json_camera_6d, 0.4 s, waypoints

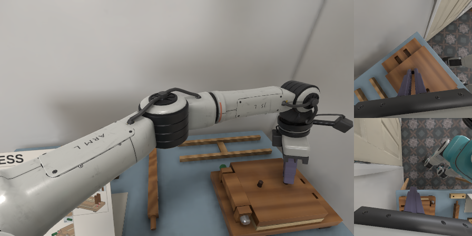R 354 155 127, 0 83 56, -100 -2 4, 0. L 329 173 479, 24 86 46, -40 52 -76, 10. Base. Camera 528, 0 -83 -56
{"right": {"position": [0.354, 0.155, 0.127], "rotation": [-0.046, 0.563, -0.825, -0.999, -0.023, 0.041], "gripper": 0.000}, "left": {"position": [0.329, 0.173, 0.479], "rotation": [0.883, 0.004, -0.469, -0.403, 0.516, -0.755], "gripper": 0.010}, "base": [0.000, 0.000, 0.000]}

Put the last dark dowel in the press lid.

{"right": {"position": [0.354, 0.155, 0.127], "rotation": [-0.046, 0.563, -0.825, -0.999, -0.023, 0.041], "gripper": 0.000}, "left": {"position": [0.327, 0.187, 0.489], "rotation": [0.885, 0.011, -0.465, -0.404, 0.513, -0.758], "gripper": 0.000}, "base": [0.000, 0.000, 0.000]}
